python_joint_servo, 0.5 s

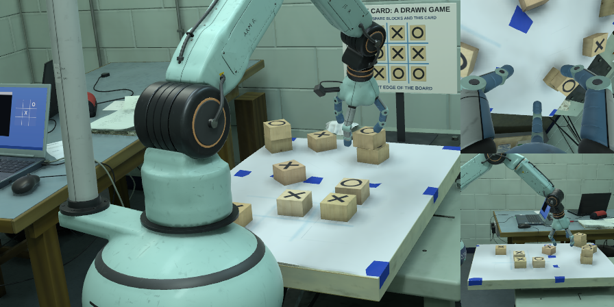R joints 1 43 85 26 38 -31, 634 56 121, 23 26 -94, 95 15 27, 87, tips 0 -51 146, 44 25 146, -45 26 146. Torso joints 322. Base. Camera -881 -836 657, 73 61 -31, 62 -78 -10
arm.servo_j([0.017, 0.752, 1.480, 0.449, 0.658, -0.540])
arm.gripper.move(0.087)
arm.move_thumb(0.000, -0.051, 0.146)
arm.move_index(0.044, 0.025, 0.146)
arm.move_middle(-0.045, 0.026, 0.146)
torso.move(0.322)
base.move(0.000, 0.000, 0.000)

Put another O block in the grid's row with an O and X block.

arm.servo_j([-0.082, 1.065, 0.815, 0.111, 0.981, 0.061])
arm.move_thumb(0.000, -0.052, 0.146)
arm.move_index(0.044, 0.026, 0.146)
